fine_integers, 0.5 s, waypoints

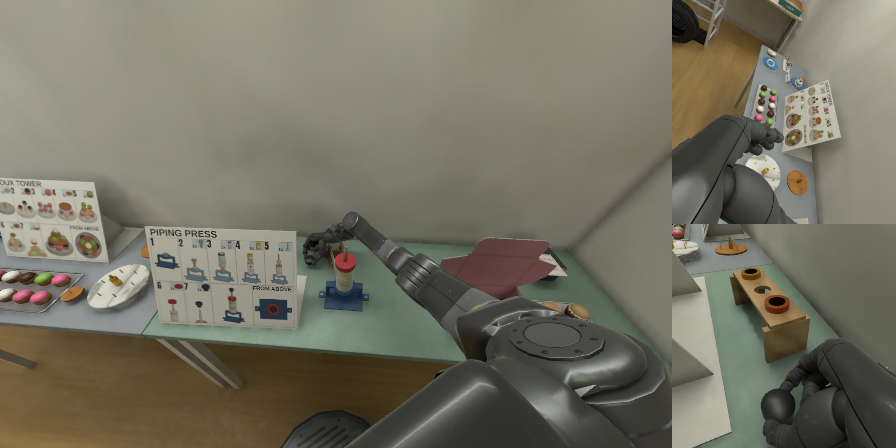R 580 -204 33, -19 54 -82, 94 34 0, 16, tips 16 25 124, 14 69 125, 6 44 65, -10 41 58, -22 41 53. L 495 302 542, 83 -37 -43, -29 -93 23, 96, tips 15 12 123, 21 -106 124, 4 -106 125, -13 -107 122, -28 -104 102. Base. Head -28 42. Camera 66 -39 684, 66 -35 -67, -47 -88 0
57956,-20425,3262,-14961,-21244,-4779,1605,1560,2534,12394,1442,6913,12452,648,4365,6514,-992,4104,5787,-2163,4056,5260,49519,30176,54231,23844,-1888,14277,9600,1505,1197,12309,2111,-10566,12424,395,-10619,12530,-1256,-10690,12154,-2812,-10440,10221,0,0,0,-4891,7320

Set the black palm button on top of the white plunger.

53429,-22077,13369,-15203,-21151,-4824,126,1821,5400,11342,1923,4036,11398,648,4466,6290,-988,4184,5654,-2165,4152,5102,49483,30139,54253,23841,-1898,14296,9600,1502,1195,12310,2112,-10562,12425,394,-10616,12531,-1257,-10692,12153,-2813,-10438,10222,5,13,2,-4900,7321
